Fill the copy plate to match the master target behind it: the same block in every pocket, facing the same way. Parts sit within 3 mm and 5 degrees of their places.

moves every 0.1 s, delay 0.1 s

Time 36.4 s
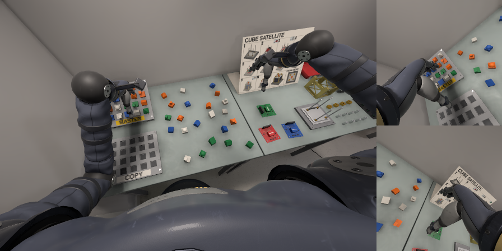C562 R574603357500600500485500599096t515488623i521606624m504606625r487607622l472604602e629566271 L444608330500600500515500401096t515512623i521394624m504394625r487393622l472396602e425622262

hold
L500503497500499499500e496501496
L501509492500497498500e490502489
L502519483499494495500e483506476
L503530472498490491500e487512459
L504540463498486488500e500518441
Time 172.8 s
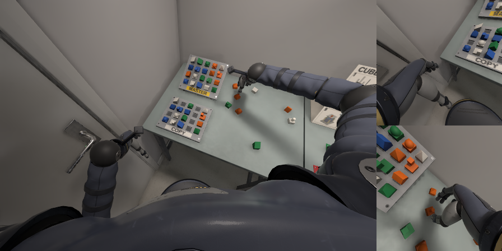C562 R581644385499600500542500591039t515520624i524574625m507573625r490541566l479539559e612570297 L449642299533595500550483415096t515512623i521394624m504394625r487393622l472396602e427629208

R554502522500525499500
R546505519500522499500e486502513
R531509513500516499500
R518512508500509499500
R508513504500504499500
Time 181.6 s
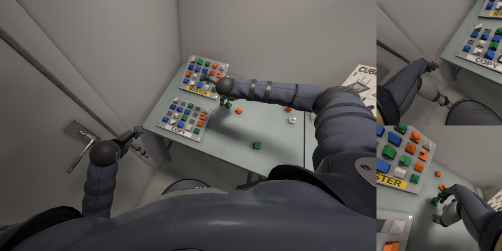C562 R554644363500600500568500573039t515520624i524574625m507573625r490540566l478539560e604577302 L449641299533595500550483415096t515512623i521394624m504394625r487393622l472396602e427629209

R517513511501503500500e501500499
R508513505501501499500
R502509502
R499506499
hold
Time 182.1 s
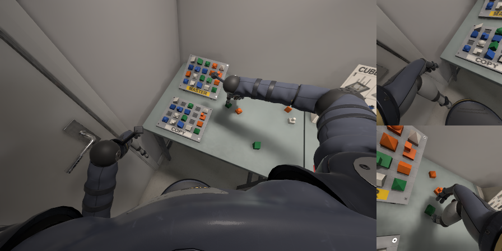C562 R561650367500600500571500570039t515520624i524574625m507573625r490540566l478539560e604578302 L449641299533595500550483415096t515512623i521394624m504394625r487393622l472396602e427629208

R500500500
hold
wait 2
R500507500500501500500
R500514500500502500500
R500518500
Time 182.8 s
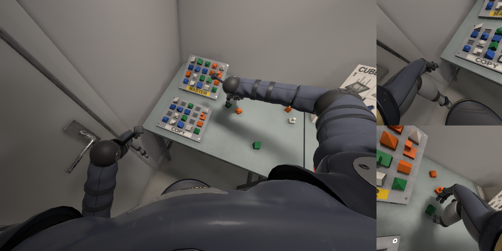C562 R561653367500600500572500569039t515520624i524574625m507573625r490540566l478539560e603580302 L449641299533595500550483415096t515512623i521394624m504394625r487393622l472396602e427629209

R500516501t500504500i500496500m500496500
R500512500t500510500i500495500m500495500
R500508499t500506500i500495500m500495500
Rt500503500i500495500m500495500
R499501500i500495500m500495500
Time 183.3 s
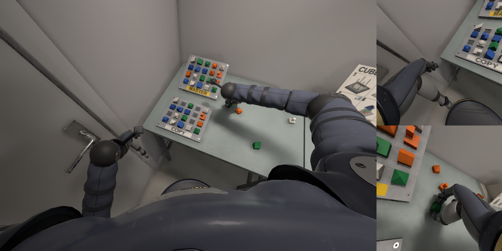C562 R561659367500600500573500569027t515527624i524569625m507569625r490540566l478539560e601583302 L449641299533595500550483415096t515512623i521394624m504394625r487393622l472396602e427629208

Rt501505499i500498499m499499499l501500499
Rt502513497i499497499m499497499r500500497l501500497
R500499500t502518495i499495498m499495498
R500495500i499493498r500500497l501500497
R501489500i499491498m500492497r500500497l501500497
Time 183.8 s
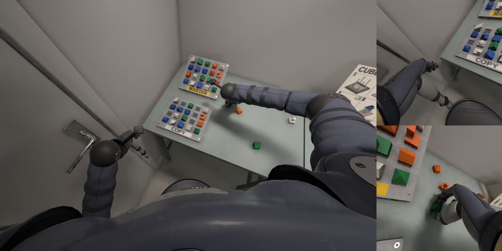C562 R561659367500600500573500569023t515529624i523568625m506567625r490540563l479539557e602582302 L449641299533595500550483415096t515512623i521394624m504394625r487393622l472396602e427629208

R500481500
R499475499t501515496r500500497l500500498e506487502
R494475496500499500500r500501497l500500498
R486478493500497500500
R471484485500494500500r500501498l500501498
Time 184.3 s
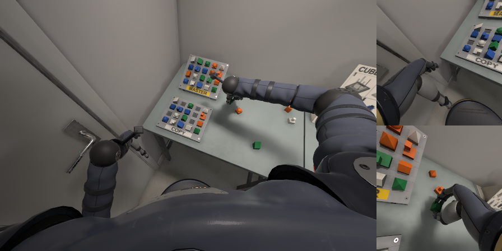C562 R559648366500600501572499570023t515529624i523567625m506567625r490541559l479539553e604578303 L449641299533595500550483415096t515512623i521394624m504394625r487393622l472396602e427629209

R458489478499490500500
R447494472499488500500e481506511
R441497469500487500500r500501499l500501499e473508514
R438499468500486500500e468511515
R439500468500486500500e464513514
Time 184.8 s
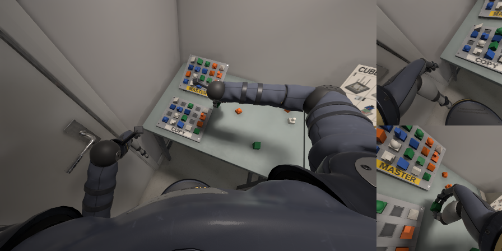C562 R535644355500600501558500581023t515529624i523567625m506567625r490541557l479541552e596580307 L449642299533595500550483415096t515512623i521394624m504394625r487393622l472396602e427629208

R445501472500487500500t501515496r499501499l500501499e464513511
R453503475499489500500e467511508
R467505482499492500500e475509505
R480508490500496501500e485507502
R491514496500498501500
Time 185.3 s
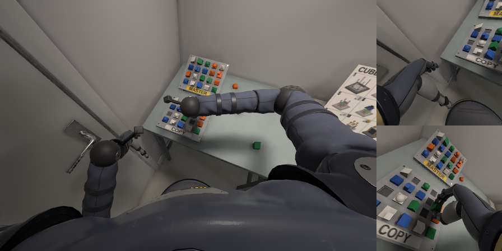C562 R508645341501600500539500592023t515529624i523567625m506567625r490543556l478542551e578587313 L449642299533595500550483415096t515512623i521394624m504394625r487393622l472396602e427629208

R498518499
R500517499
R500514500
R500509500
R500505500
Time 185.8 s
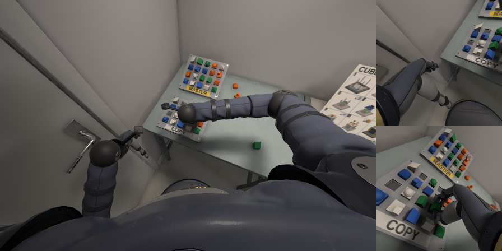C562 R505653340500600500537500593023t515529624i523567625m506567625r490543556l478542551e576591312 L449641299533595500550483415096t515512623i521394624m504394625r487393622l472396602e427629209

hold
hold
hold
R501502499501501500500
R501504498501502500500
R501506498
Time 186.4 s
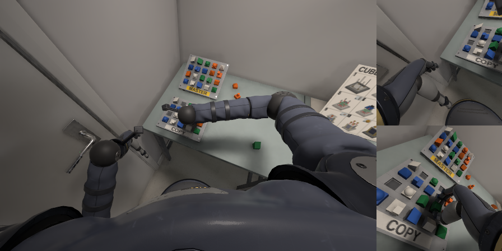C562 R506655339500600501538499593023t515529624i523567625m506567625r490543556l478542551e575592311 L449641299533595500550483415096t515512623i521394624m504394625r487393622l472396602e427629209

R501506500
R500505500
R500505500t500512497i499494498m500494498
Rt500504499i500498499m500498499
R500501501t500499500i500501500m500501500
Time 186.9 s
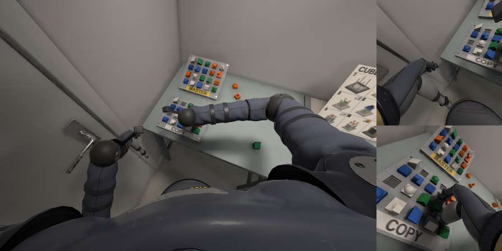C562 R506658339500600501539499592023t514528624i523567625m506567625r490543556l478542551e575593311 L449641299533595500550483415096t515512623i521394624m504394625r487393622l472396602e427629209

Rt500498500i500502500m500502500
Rt500497500i500504500m500504500
hold
Ri500502500m500501500
R501499500
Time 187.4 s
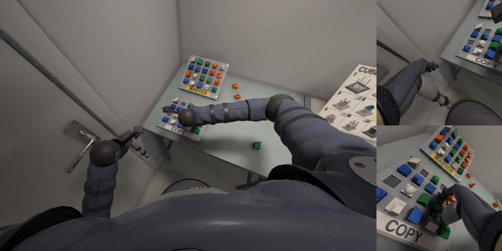C562 R506658340500600501539499592031t514525624i524571625m506571625r490543556l478542551e575593310 L449641299533595500550483415096t515512623i521394624m504394625r487393622l472396602e427629209

R501494500t501499500
R500488500t501498500r500499502l500499501e500493504
R499481500m500501500r501497503l501497503e501490506
R501475499t500496500i500503500m500503500r500498506l500499504e502490505
R507476497500503500500m500503500r500499504l501499503e507492502
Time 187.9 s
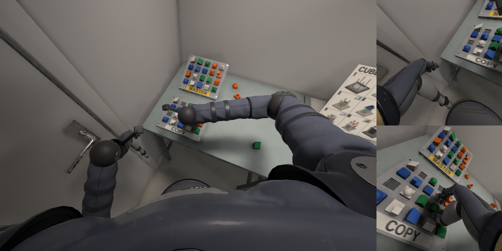C562 R506651340500600501539499592033t515523624i523571625m506571625r490540558l478540553e576589312 L449641299533595500550483415096t515512623i521394624m504394625r487393622l472396602e427629209

R514481494500507500500i500502500r500500503l501499506e509494500
R528488488500512500500r500500502e517498495
R541493482500518500500r500500502e526502489
R552497477500522500500r500500502e532503483
R558499474499525500500r500500502e537503478
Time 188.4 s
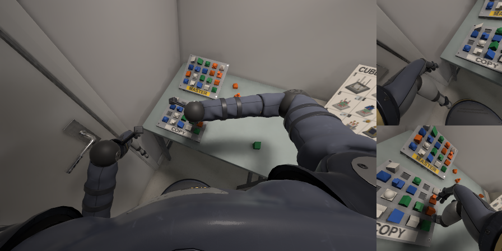C562 R521644333499600502558499581038t515520624i523574625m506573625r490540564l479539559e588588308 L449641299533594500550483415096t515512623i521394624m504394625r487393622l472396602e427629208

R560500474499527500500r500500502e538493481
R561500474499527499500e538481484
R561500474499527499500e540478480
R561501473499527500500e541482472
R561501472499526500500e541482466
